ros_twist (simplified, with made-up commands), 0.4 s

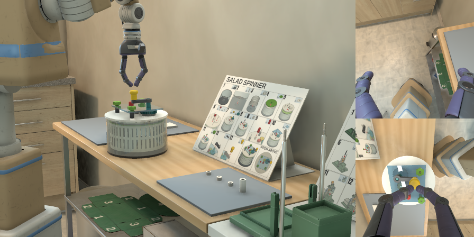R 389 -262 256, 0 0 -100, -74 67 0, 4, tips 0 -10 146, 0 10 147. L 419 272 251, 34 31 -89, 67 -74 0, 126, tips 0 95 133, 0 -94 134. Base. Camera -1197 -1069 500, 91 37 -21, 37 -93 -1

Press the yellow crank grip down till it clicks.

right_twist: {linear: {x: 0.000, y: 0.001, z: -0.027}, angular: {x: -0.01, y: -0.01, z: 0.00}}
right_gripper: {position: 0.004}
right_thumb: {thumb_x: 0.000, thumb_y: 0.000, thumb_z: 0.000}
right_index: {index_x: 0.000, index_y: 0.000, index_z: 0.000}
left_twist: {linear: {x: 0.000, y: 0.000, z: 0.000}, angular: {x: 0.00, y: 0.00, z: 0.00}}
left_gripper: {position: 0.126}
left_thumb: {thumb_x: 0.000, thumb_y: 0.000, thumb_z: 0.000}
left_index: {index_x: 0.000, index_y: 0.000, index_z: 0.000}
cmd_vel: {linear: {x: 0.000, y: 0.000}, angular: {z: 0.000}}
